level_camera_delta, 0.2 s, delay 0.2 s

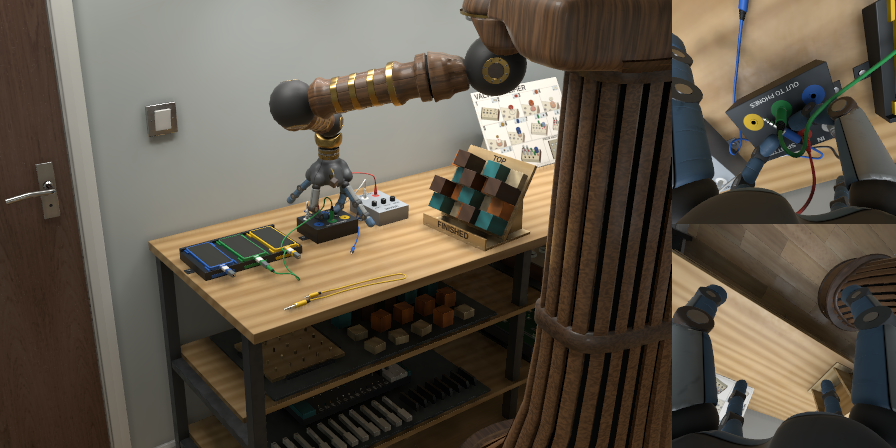R 885 655 2240, 0 100 0, -93 0 -38, 195, tips 0 -110 179, 109 0 179, 0 109 179, -109 0 179. L -26 893 2144, 0 100 0, -61 0 -79, 25, tips 0 23 163, 145 0 159, 0 -23 163, -146 0 157. Base. Camera 938, 0 39 92, 100 1 0

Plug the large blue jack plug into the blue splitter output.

R500500500t500500500i500500500m500500500r500500500 L500502500500500500490t500495500i501500499m500505500r500500500 B500500500
